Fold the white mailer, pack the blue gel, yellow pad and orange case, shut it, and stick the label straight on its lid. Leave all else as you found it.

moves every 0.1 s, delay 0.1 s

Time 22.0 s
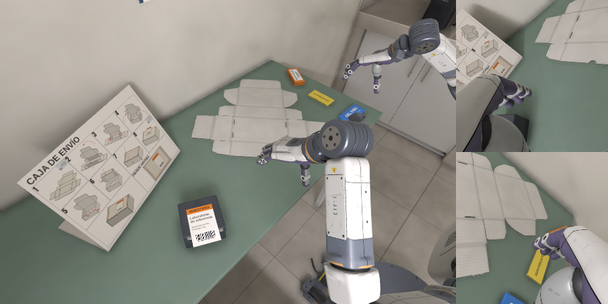C549 R616636449500600500428500570096t515488623i521606624m504606625r487607622l472604602e703632441 L538636352500600500572500430096t515512623i521394624m504394625r487393622l472396602e559636268

hold
R500499500 L500499500
R500496500e500496500 L500496500e500496500
R500492500e500492500 L500492500e500492500
R500488500e500488500 L500488500e500488500
R500485500e500485500 L500485500e500485500
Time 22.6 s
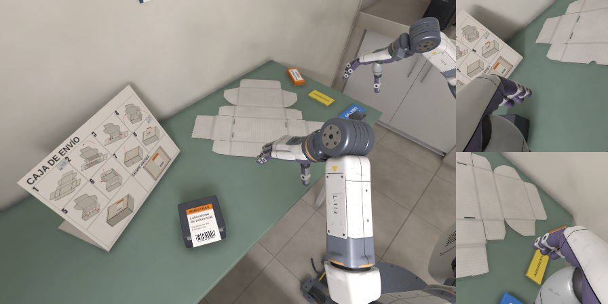C549 R616635449500600500428500570096t515488623i521606624m504606625r487607622l472604602e703631441 L538635352500600500572500430096t515512623i521394624m504394625r487393622l472396602e559634268

R500481500e500481500 L500481500e500481500
R500477500e500477500 L500477500e500477500
R500474500e499475499 L500474500e500475501
R500472500e499474499 L500471500e501474502
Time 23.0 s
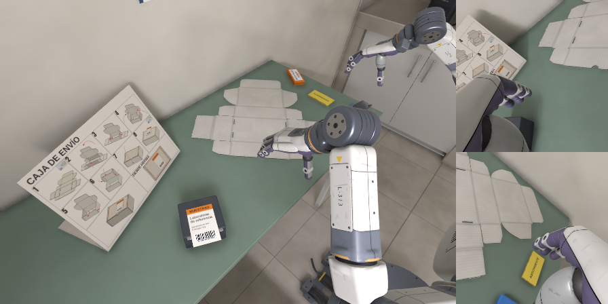C549 R616627449500600500428500570096t515488623i521606624m504606625r487607622l472604602e703624441 L538628352500600500572500430096t515512623i521394624m504394625r487393622l472396602e559627268

R500473500e499475499 L500473500e500475502
R500474500e499475500 L500474500e500475501
R500476500e500476500 L500477500e500476499
R500477500e500477500 L500477500e500477499
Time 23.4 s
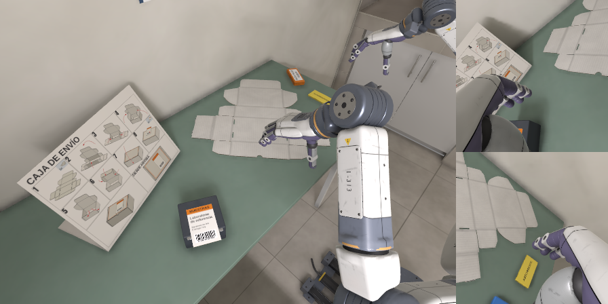C549 R616617449500600500428500570096t515488623i521606624m504606625r487607622l472604602e703614440 L538617352500600500572500430096t515512623i521394624m504394625r487393622l472396602e559617268

R500477500e500477500 L500477500e500477500
R500476500e500476500 L500476500e500477500
R500478500e501477500 L500478500e500477500
R500479500e501478500 L500479500e500478499
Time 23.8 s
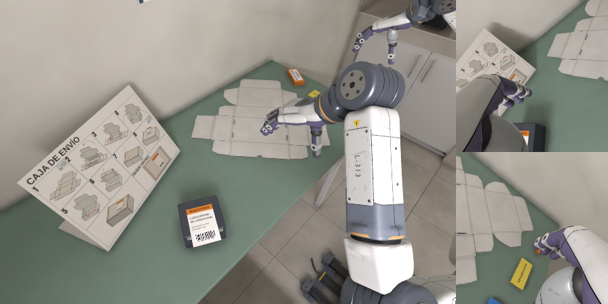C549 R616607449500600500428500570096t515488623i521606624m504606625r487607622l472604602e703605440 L538608352500600500572500430096t515512623i521394624m504394625r487393622l472396602e559608268

R500479500e500479500 L500479500e500479499
R500479500e500479500 L500478500e500479500
R500478500e500479500 L500478500e500479500
R500478500e500478500 L500478500e500478500
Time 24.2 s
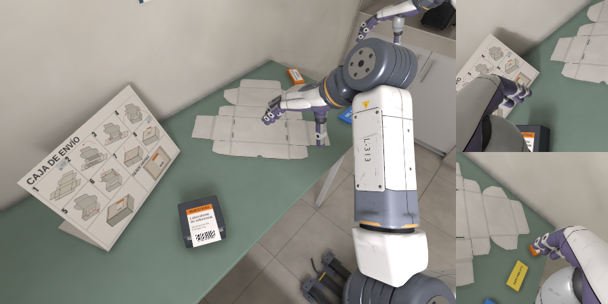C549 R616599449500600500428500570096t515488623i521606624m504606625r487607622l472604602e703596440 L538599352500600500572500430096t515512623i521394624m504394625r487393622l472396602e559600268

R500478500e500478500 L500478500e500478500
R500478500e500478500 L500478500e500478500
R500478500e500478500 L500479500e500479500
R500478500e500478500 L500479500e500478500
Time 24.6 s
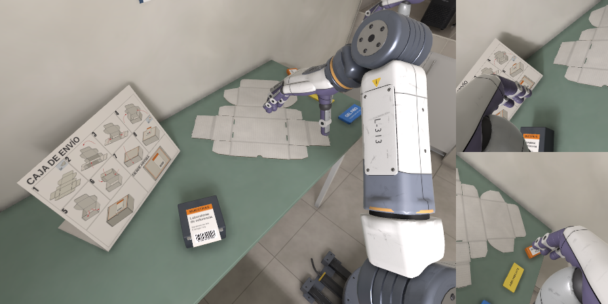C549 R616591449500600500428500570096t515488623i521606624m504606625r487607622l472604602e703588440 L538591352500600500572500430096t515512623i521394624m504394625r487393622l472396602e559591268

R500479500e500478500 L500479500e500478500
R500479500e500478500 L500478500e500478500
R500479500e500479500 L500478500e500478500
R500479500e500479500 L500478500e500479500
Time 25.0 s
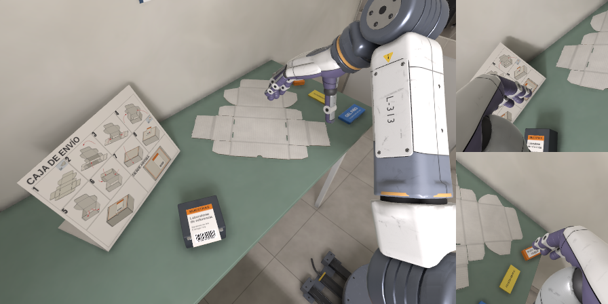C549 R616582449500600500428500570096t515488623i521606624m504606625r487607622l472604602e703579440 L538582352500600500572500430096t515512623i521394624m504394625r487393622l472396602e559583268

R500479500e500479500 L500479500e500479500
R500480500e500479500 L500480500e500480500
R500480500e500480500 L500481500e500480499
R500480500e500480501 L500481500e500480499
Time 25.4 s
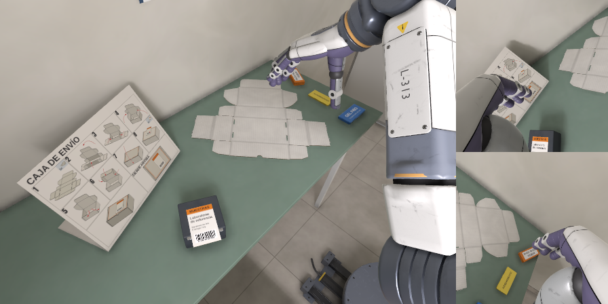C549 R616574449500600500428500570096t515488623i521606624m504606625r487607622l472604602e703571440 L538574352500600500572500430096t515512623i521394624m504394625r487393622l472396602e559574268

R500478500e500478500 L500478500e500478500
R500477500e500477500 L500477500e500478500
R500478500e500478500 L500477500e500478500
R500479500e500479500 L500478500e500478500
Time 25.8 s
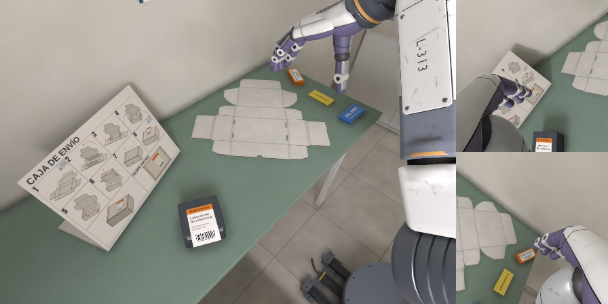C549 R616566449500600500428500570096t515488623i521606624m504606625r487607622l472604602e703563440 L538566352500600500572500430096t515512623i521394624m504394625r487393622l472396602e559566268

R500479500e500479500 L500479500e500479500
R500479500e500479500 L500480500e500479500
R500479500e500479500 L500479500e500479500
R500479500e500479500 L500479500e500479500
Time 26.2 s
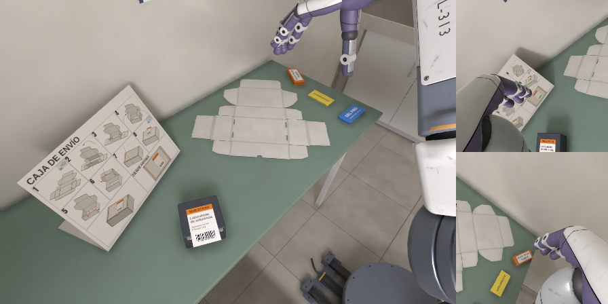C549 R616557449500600500428500570096t515488623i521606624m504606625r487607622l472604602e703555440 L538558352500600500572500430096t515512623i521394624m504394625r487393622l472396602e559558268

R500480500e501479501 L500480500e500479499
R500483500e502480502 L500483500e499480498
R500487500e502484502 L500487500e499484497
R500491500e501490501 L500491500e500490499
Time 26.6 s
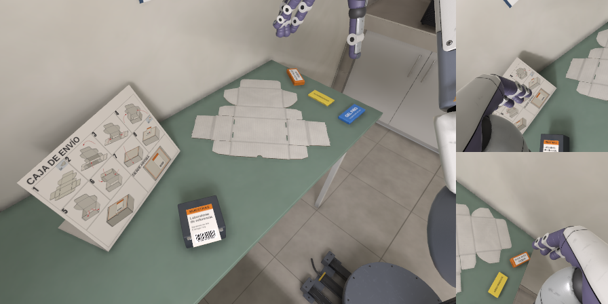C549 R616550449500600500428500570096t515488623i521606624m504606625r487607622l472604602e703547441 L538550352500600500572500430096t515512623i521394624m504394625r487393622l472396602e559550268

Re500495500 L500495500e500495500
hold
hold
hold
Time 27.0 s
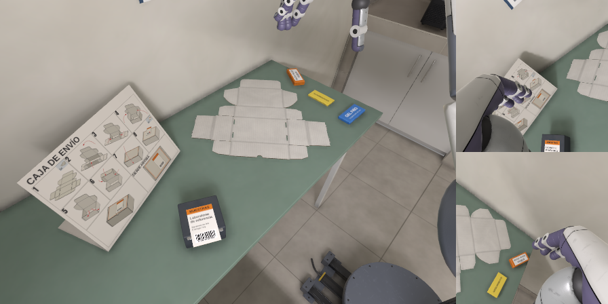C549 R616548449500600500428500570096t515488623i521606624m504606625r487607622l472604602e703544441 L538548352500600500572500430096t515512623i521394624m504394625r487393622l472396602e559547267

B501500501
B510500510
B525500524
B541499541
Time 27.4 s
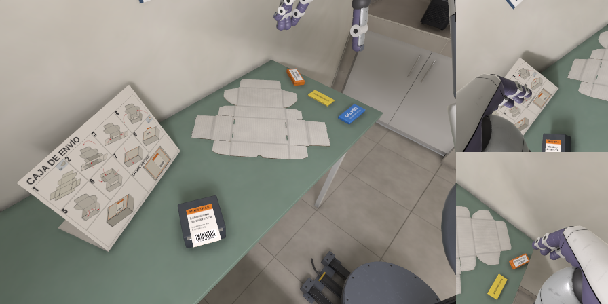C549 R613547448499600500427499568096t515488623i521606624m504606625r487607622l472604602e702544442 L538547351500600500573500431096t515512623i521394624m504394625r487393622l472396602e558547267

B553498552
B559496557
B557493555
B549492549
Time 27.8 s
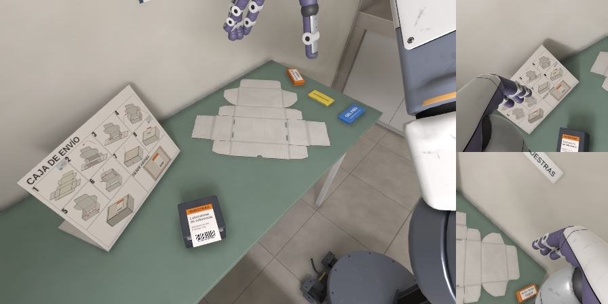C549 R577548452500600500418500557096t515488623i521606624m504606625r487607622l472604602e670544456 L516548345500600500582500443096t515512623i521394624m504394625r487393622l472396602e552547264

B535494536
B519496520
hold
hold
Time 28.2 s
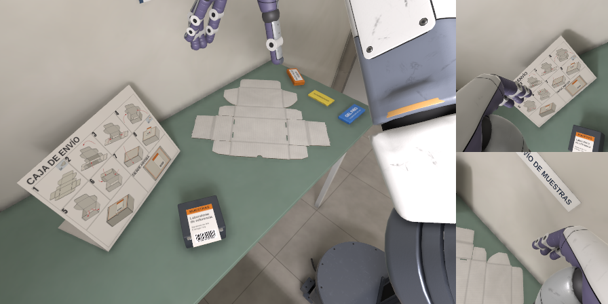C549 R557548453501600500413501550096t515488623i521606624m504606625r487607622l472604602e644544466 L506548340500600500587499450096t515512623i521394624m504394625r487393622l472396602e548547263

hold
hold
hold
B500500500
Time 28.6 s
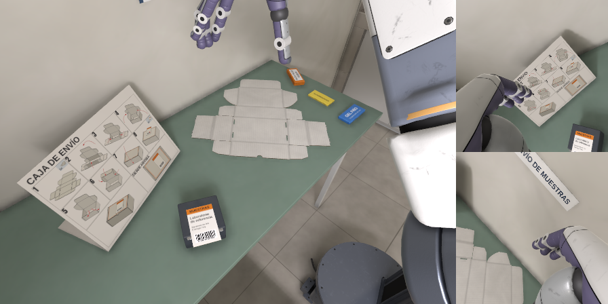C549 R559547452500600500413500550096t515488623i521606624m504606625r487607622l472604602e645544466 L508547339500600500587500450096t515512623i521394624m504394625r487393622l472396602e548547262

Lm500502500
Li498500500m500519499r500511501l500502501
Li496500500m500544485r500542494l502524507
Li495500500m502554462r502563467l506554496
